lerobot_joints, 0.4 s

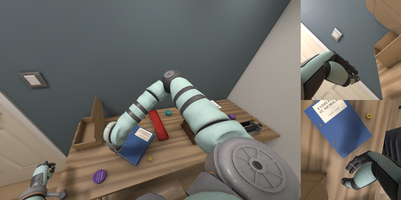R joints 95 45 -105 120 77 -63 -86, 436 -57 133, 72 40 -58, -50 -28 -82, 20, tips 12 23 104, 20 56 105, 6 56 105. L joints 6 27 -25 114 -15 -44 63, 503 191 98, 64 -6 -77, -76 7 -64, 0, tips 13 -29 105, 18 -42 106, 4 -42 105. Torso joints 283. Base. Camera 113 -43 645, 62 -50 -61, -59 -81 6
{"right_j1.pos": 94.7, "right_j2.pos": 45.1, "right_j3.pos": -105.3, "right_j4.pos": 119.6, "right_j5.pos": 77.3, "right_j6.pos": -62.9, "right_j7.pos": -86.1, "right_grip.pos": 25, "right_thumb_x.pos": 12.4, "right_thumb_y.pos": 23.1, "right_thumb_z.pos": 104.1, "right_index_x.pos": 19.7, "right_index_y.pos": 56.2, "right_index_z.pos": 104.9, "right_middle_x.pos": 5.5, "right_middle_y.pos": 56.1, "right_middle_z.pos": 105.0, "left_j1.pos": 5.9, "left_j2.pos": 27.3, "left_j3.pos": -25.4, "left_j4.pos": 113.5, "left_j5.pos": -15.2, "left_j6.pos": -43.6, "left_j7.pos": 63.4, "left_grip.pos": 0, "left_thumb_x.pos": 12.8, "left_thumb_y.pos": -29.2, "left_thumb_z.pos": 104.7, "left_index_x.pos": 17.9, "left_index_y.pos": -42.4, "left_index_z.pos": 105.6, "left_middle_x.pos": 3.7, "left_middle_y.pos": -41.8, "left_middle_z.pos": 105.4, "t1.pos": 282.9, "forward.pos": 0.0, "left.pos": 0.0, "turn_left.pos": 0.0}

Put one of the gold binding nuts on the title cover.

{"right_j1.pos": 94.9, "right_j2.pos": 44.4, "right_j3.pos": -105.3, "right_j4.pos": 119.0, "right_j5.pos": 77.8, "right_j6.pos": -63.1, "right_j7.pos": -86.2, "right_grip.pos": 25, "right_thumb_x.pos": 12.4, "right_thumb_y.pos": 23.3, "right_thumb_z.pos": 104.5, "right_index_x.pos": 19.7, "right_index_y.pos": 56.1, "right_index_z.pos": 104.9, "right_middle_x.pos": 5.4, "right_middle_y.pos": 56.4, "right_middle_z.pos": 105.0, "left_j1.pos": 5.9, "left_j2.pos": 27.6, "left_j3.pos": -25.1, "left_j4.pos": 113.2, "left_j5.pos": -15.1, "left_j6.pos": -43.0, "left_j7.pos": 63.6, "left_grip.pos": 0, "left_thumb_x.pos": 12.8, "left_thumb_y.pos": -36.7, "left_thumb_z.pos": 103.9, "left_index_x.pos": 17.4, "left_index_y.pos": -39.9, "left_index_z.pos": 104.6, "left_middle_x.pos": 3.7, "left_middle_y.pos": -40.6, "left_middle_z.pos": 104.8, "t1.pos": 283.0, "forward.pos": 0.7, "left.pos": 1.7, "turn_left.pos": 0.0}
